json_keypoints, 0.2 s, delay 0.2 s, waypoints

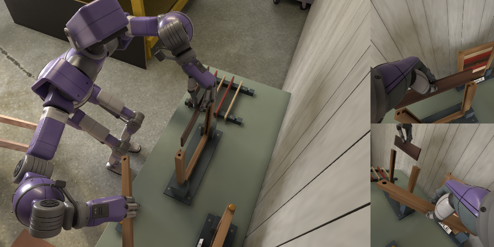R 479 -498 1037, 15 31 -94, 88 39 26, 18, tips 16 29 125, 22 62 126, 4 62 125, -13 64 121. L 595 -171 1156, 6 -38 -92, -99 11 -11, 3, tips 15 -39 124, 21 -57 127, 4 -57 125, -12 -58 122. Base. Camera 713 -639 1818, -17 50 -85, 95 32 0
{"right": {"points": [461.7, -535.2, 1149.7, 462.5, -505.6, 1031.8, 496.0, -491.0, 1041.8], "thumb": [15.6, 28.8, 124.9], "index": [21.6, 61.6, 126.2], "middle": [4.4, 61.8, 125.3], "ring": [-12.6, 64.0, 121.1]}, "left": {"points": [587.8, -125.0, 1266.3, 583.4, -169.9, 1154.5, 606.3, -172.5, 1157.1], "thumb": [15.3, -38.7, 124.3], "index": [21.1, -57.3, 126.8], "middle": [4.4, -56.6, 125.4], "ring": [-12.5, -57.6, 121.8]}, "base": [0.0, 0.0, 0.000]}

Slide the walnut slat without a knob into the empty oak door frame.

{"right": {"points": [455.7, -536.6, 1141.3, 462.3, -503.9, 1025.4, 482.9, -495.0, 1031.5], "thumb": [15.6, 42.4, 121.4], "index": [21.1, 54.8, 124.3], "middle": [4.6, 56.0, 122.9], "ring": [-12.6, 64.1, 121.1]}, "left": {"points": [587.6, -126.9, 1258.2, 584.6, -172.3, 1146.7, 604.4, -174.6, 1148.9], "thumb": [15.4, -52.9, 119.0], "index": [20.6, -50.5, 124.7], "middle": [4.7, -50.7, 122.6], "ring": [-12.5, -57.3, 121.7]}, "base": [0.1, 0.2, 0.000]}
